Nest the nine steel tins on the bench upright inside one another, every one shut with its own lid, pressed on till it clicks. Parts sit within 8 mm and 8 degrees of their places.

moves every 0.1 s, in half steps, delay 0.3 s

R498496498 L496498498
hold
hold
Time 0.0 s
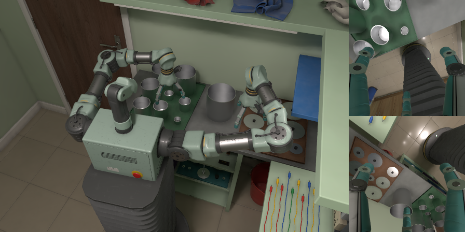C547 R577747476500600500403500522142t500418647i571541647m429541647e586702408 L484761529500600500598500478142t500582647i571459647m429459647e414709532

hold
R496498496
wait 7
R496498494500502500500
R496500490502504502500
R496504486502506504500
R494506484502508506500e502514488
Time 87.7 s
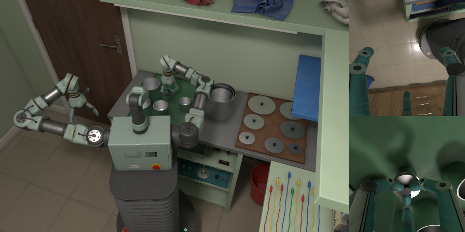C547 R480821598500600500527500404014t500485631i513506632m487508631e534768553 L361794526500600500600500502142t500582647i571459647m429459647e312757482

Rt500506497i492496496m508494495
Rt500507496i491496495m509494494
Ri489495493m511494493
hold
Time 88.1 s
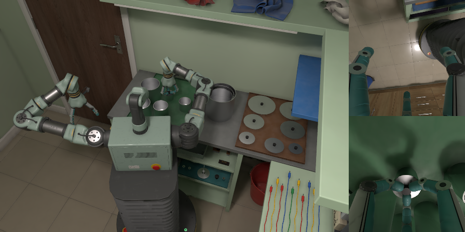C547 R480824598500600501527501404014t500484631i513506631m487507631e534771552 L362794525500600500600500502142t500582647i571459647m429459647e312757482

Rm510494494
R502512496t500503499i494497498m505497498
R502502496t500500501i499500500m500500501
R502496496t500498500i501501500m499501500
R502494496t500497500i502501500m498501500
R502490496
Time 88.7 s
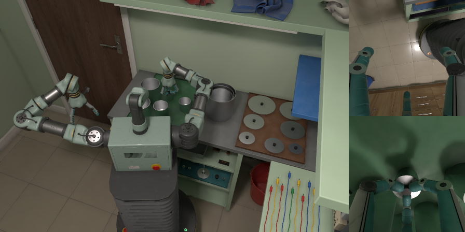C547 R480824598500600501527501404013t500485630i512506630m487507630e534771552 L361794526500600500600500502142t500582647i571459647m429459647e312757482

R502482496
R502480498t500503501i497499500m503498500
Rt500507498i492496496m508496496
Rt500508497i490495494m510494494
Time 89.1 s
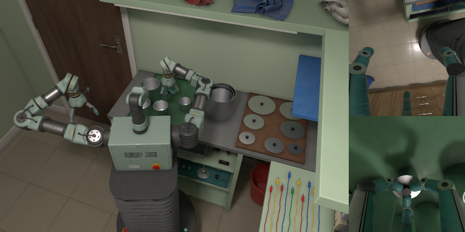C547 R480824598500600500527500404018t500482630i514507630m485508630e534771552 L362794526500600500600500502142t500582647i571459647m429459647e312757482

Rt500506497i492496495m508496495
hold
hold
R502490498m508495495
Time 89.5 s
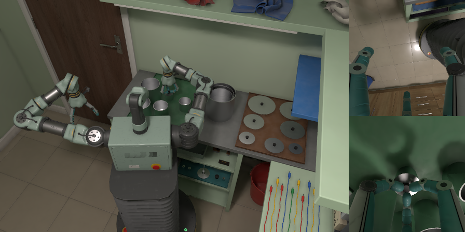C547 R480822598500600500527500404014t500485631i512507630m487507630e534769553 L361794526500600500600500502142t500582647i571459647m429459647e312757482

R502480498
R504462496
R510448492500502500500
R522428486
R538416478500504500500t500507496i490495493m510495493
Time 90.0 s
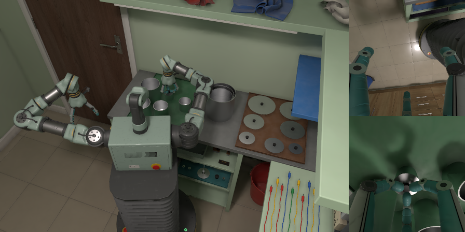C547 R480821599500600500527500404014t500485631i512507630m487508631e534769553 L362794526500600500600500502142t500582647i571459647m429459647e312757482

R560410465500506500500t500508495i489494492m511494491
R578416451500508500500t500509494i487493490m513493490
R591434433500508500500
R591454423498508500500e596490453
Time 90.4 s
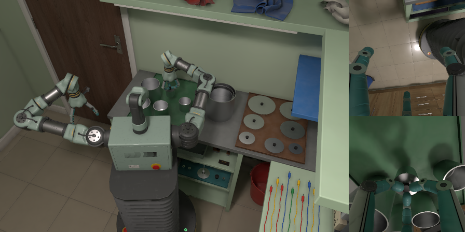C547 R484810597500600500526500403013t500485631i512507630m487508631e536762552 L361794526500600500600500502142t500582647i571459647m429459647e312757482

R583480415498508500500e592508453
R569500417e582520455
R553512426500506500500
R539514440
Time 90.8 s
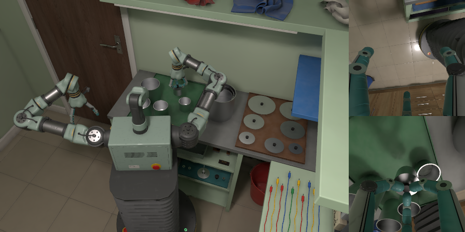C547 R497800587500600500522500402013t500485631i512507630m487508631e550756546 L362794526500600500600500502142t500582647i571459647m429459647e312757482

R524508462
hold
R506500492498500500500
R502498496
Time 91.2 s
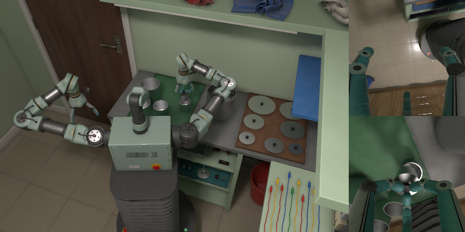C547 R505802576500600501519501402013t500485631i512507630m487508631e562759539 L362794526500600500600500502142t500582647i571459647m429459647e312757481

hold
hold
hold
R502508498
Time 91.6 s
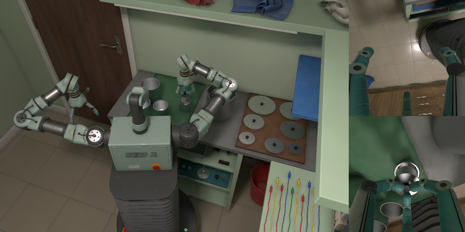C547 R506802575500600500518500402013t500485631i512507630m487508631e564760537 L362794526500600500600500502142t500582647i571459647m429459647e312757482

R502518498
R502532498
R502538498
R502546498
R502554498
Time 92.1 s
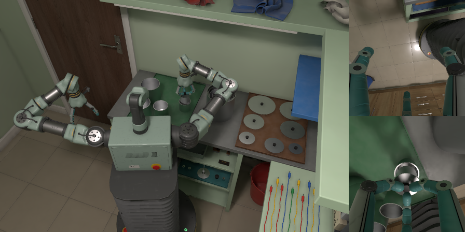C547 R506804575500600500518500402013t500485631i512507630m487508631e564760537 L362794526500600500600500502142t500582647i571459647m429459647e312757482

R502558496
R502560498
R502552498
R500542498t500506496i490495493m510495492
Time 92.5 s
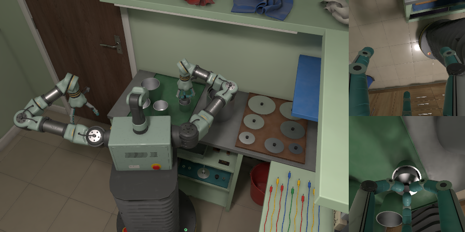C547 R506812575500600500518500402013t500485631i512507630m487508631e564765537 L362794526500600500600500502142t500582647i571459647m429459647e312757482

Rt500502499i496498498m504498498
R500506498t500499500i501500500m499500500
Rt500498500i502501500m498501500
Rt500496500i503502500m497502500
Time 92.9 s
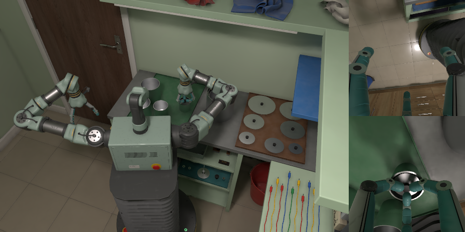C547 R506820575500600500518500402013t500485631i512507631m487508631e565771537 L362794526500600500600500502142t500582647i571459647m429459647e312757482

Rt500496500i504502500
Rt500497501i503502501m497502501
Rt500498501i503502501
Rm498501501
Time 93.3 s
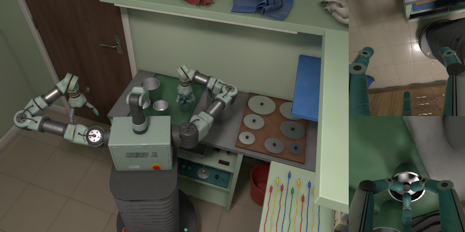C547 R506820575500600500518500402018t500482631i514508631m485509631e565771537 L362794526500600500600500502142t500582647i571459647m429459647e312757482

R502486494t500498501i502502501m498501501
R504464492i502501501
R510436478
R522410460
R537396436
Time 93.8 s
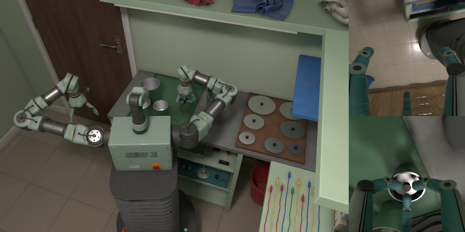C547 R506820575500600500518500402025t500479632i518510632m482510632e565771537 L362794526500600500600500502142t500582647i571459647m429459647e312757482

R551394418
R565406405
R577424397
R589446393
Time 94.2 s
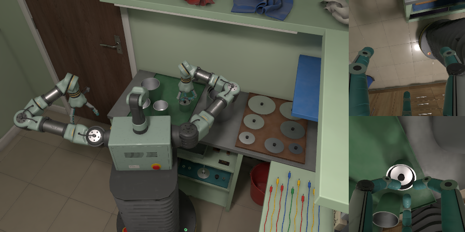C547 R509809570500600500519500402027t500478633i519511632m481511632e568764534 L362794526500600500600500502142t500582647i571459647m429459647e312757482

R599466391
R605484391
R609500393
R611512397
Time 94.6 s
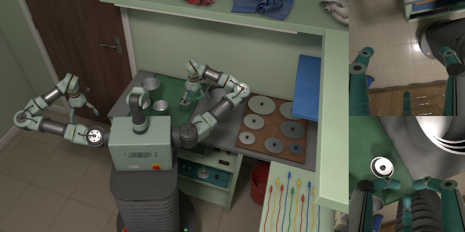C547 R519796555500600501519501402027t500478633i519511632m481511632e579757523 L362794526500600500600500502142t500582647i571459647m429459647e312757482

R615522403
R617530409
R621536415
R623540421
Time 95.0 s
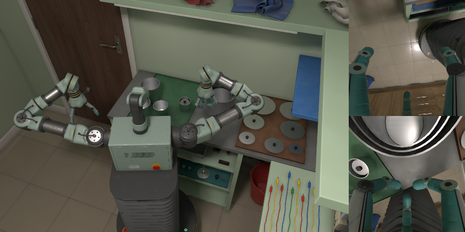C547 R536795539500600500518500402027t500478633i519511632m481511632e592758502 L362794526500600500600500502142t500582647i571459647m429459647e312757482

R627544429
R629548437
R631550445
R632552453
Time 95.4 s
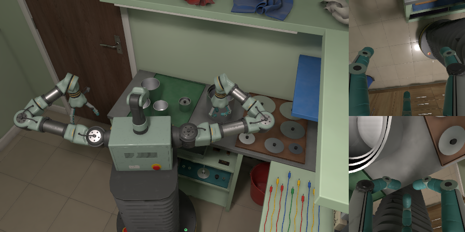C547 R555800525499600500519500402027t500478633i519511632m481511632e600764477 L362794526500600500600500502142t500582647i571459647m429459647e312757482

R634554459
R636554463e485510418
R636556463e487506436
R636556463e486510446
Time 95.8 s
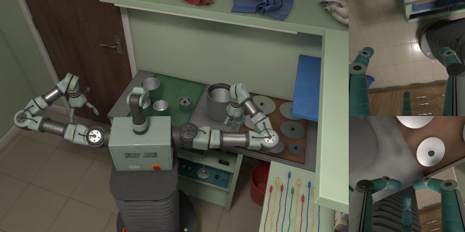C547 R575808517499600500519500402027t500478633i519511632m481511632e600769454 L362794526500600500600500502142t500582647i571459647m429459647e312757482

R636556463e490506462
R636552461e492506472
R636548459e494504480
R638540457e498502494
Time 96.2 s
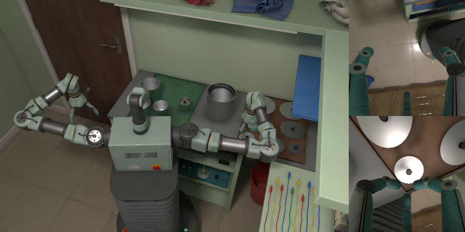C547 R596817511499600500519500402027t500478633i519511632m481511632e598770442 L362794526500600500600500502142t500582647i571459647m429459647e312757482

R638532455e502498506
R640522455e504496516
R642514455e508492530
R642504455e512492548
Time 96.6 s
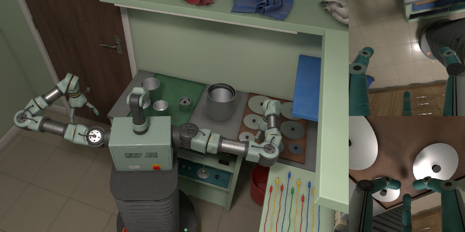C547 R618825505499600500519500402027t500478633i519511632m481511632e597771439 L362794526500600500600500502142t500582647i571459647m429459647e312757482

R640496455
R626488459
R606486467
R574486477
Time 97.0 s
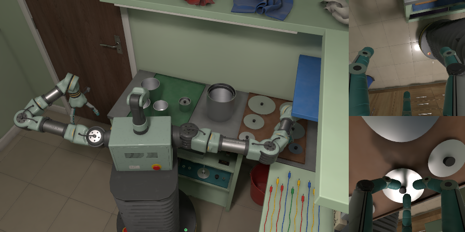C547 R640829498499600500518500402027t500478633i519511632m481511632e598770443 L362794526500600500600500502142t500582647i571459647m429459647e312757482

hold
hold
hold
hold
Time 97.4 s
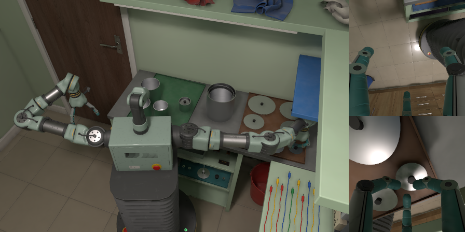C547 R658828492499600500518500402027t500478633i519511632m481511632e600768454 L362794526500600500600500502142t500582647i571459647m429459647e312757482

hold
hold
hold
hold
R496496500
